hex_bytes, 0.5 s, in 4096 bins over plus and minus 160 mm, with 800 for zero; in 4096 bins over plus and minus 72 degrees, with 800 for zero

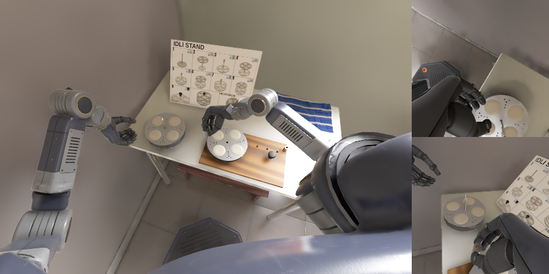R 9 547 373, -36 89 -28, -59 2 81, 11, tips 15 33 124, 21 60 125, 4 58 125, -12 53 122, -28 55 110. L -278 528 377, 49 62 62, 43 -79 44, 27, tips 15 -26 125, 21 -68 126, 4 -67 125, -13 -68 122, -28 -70 109. Base. Camera 710, 0 85 53, 100 0 0

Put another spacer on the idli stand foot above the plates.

AE0C598616FA7F39E5FFF8008008008008008008008008008008008008008008008047FD7FF800800800B9B800800800800800800800800800800800800800800800800800800
